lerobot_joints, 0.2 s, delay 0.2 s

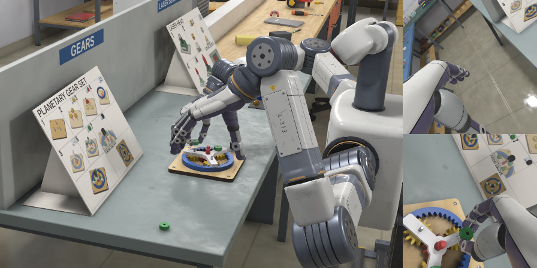R joints 113 60 -111 112 -85 49 -171, 533 -202 74, 0 0 -100, 74 68 0, 17, tips 15 31 124, 23 63 125, 6 62 125, -10 43 56, -22 42 51. L joints 153 87 -88 108 100 -116 23, 322 458 339, 0 0 -100, -100 0 0, 96, tips 15 12 123, 21 -106 124, 4 -106 125, -13 -107 122, -28 -104 102. Torso joints 574. Camera 42 1581 828, 24 -90 -37, -96 -27 5
{"right_j1.pos": 113.0, "right_j2.pos": 60.5, "right_j3.pos": -110.5, "right_j4.pos": 111.9, "right_j5.pos": -84.8, "right_j6.pos": 49.2, "right_j7.pos": -171.5, "right_grip.pos": 17, "right_thumb_x.pos": 15.2, "right_thumb_y.pos": 30.5, "right_thumb_z.pos": 124.1, "right_index_x.pos": 23.3, "right_index_y.pos": 62.7, "right_index_z.pos": 125.2, "right_middle_x.pos": 5.8, "right_middle_y.pos": 61.7, "right_middle_z.pos": 125.0, "right_ring_x.pos": -9.8, "right_ring_y.pos": 42.6, "right_ring_z.pos": 55.9, "right_little_x.pos": -22.1, "right_little_y.pos": 42.3, "right_little_z.pos": 51.3, "left_j1.pos": 152.9, "left_j2.pos": 87.4, "left_j3.pos": -88.3, "left_j4.pos": 107.5, "left_j5.pos": 100.1, "left_j6.pos": -115.8, "left_j7.pos": 22.5, "left_grip.pos": 100, "left_thumb_x.pos": 15.1, "left_thumb_y.pos": 12.0, "left_thumb_z.pos": 123.1, "left_index_x.pos": 21.1, "left_index_y.pos": -105.7, "left_index_z.pos": 124.2, "left_middle_x.pos": 4.0, "left_middle_y.pos": -106.2, "left_middle_z.pos": 125.3, "left_ring_x.pos": -12.5, "left_ring_y.pos": -106.9, "left_ring_z.pos": 121.5, "left_little_x.pos": -28.1, "left_little_y.pos": -104.4, "left_little_z.pos": 102.2, "t1.pos": 574.4}

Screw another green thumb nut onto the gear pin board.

{"right_j1.pos": 112.0, "right_j2.pos": 60.7, "right_j3.pos": -110.9, "right_j4.pos": 112.4, "right_j5.pos": -86.1, "right_j6.pos": 48.1, "right_j7.pos": -171.0, "right_grip.pos": 2, "right_thumb_x.pos": 16.3, "right_thumb_y.pos": 46.5, "right_thumb_z.pos": 119.0, "right_index_x.pos": 22.4, "right_index_y.pos": 54.9, "right_index_z.pos": 123.0, "right_middle_x.pos": 5.7, "right_middle_y.pos": 54.7, "right_middle_z.pos": 122.4, "right_ring_x.pos": -9.9, "right_ring_y.pos": 42.1, "right_ring_z.pos": 56.4, "right_little_x.pos": -21.5, "right_little_y.pos": 41.4, "right_little_z.pos": 52.0, "left_j1.pos": 152.9, "left_j2.pos": 87.4, "left_j3.pos": -88.3, "left_j4.pos": 107.6, "left_j5.pos": 100.1, "left_j6.pos": -115.8, "left_j7.pos": 22.6, "left_grip.pos": 100, "left_thumb_x.pos": 15.1, "left_thumb_y.pos": 12.0, "left_thumb_z.pos": 123.1, "left_index_x.pos": 21.1, "left_index_y.pos": -105.7, "left_index_z.pos": 124.2, "left_middle_x.pos": 4.0, "left_middle_y.pos": -106.2, "left_middle_z.pos": 125.3, "left_ring_x.pos": -12.5, "left_ring_y.pos": -106.9, "left_ring_z.pos": 121.5, "left_little_x.pos": -28.1, "left_little_y.pos": -104.4, "left_little_z.pos": 102.2, "t1.pos": 574.4}
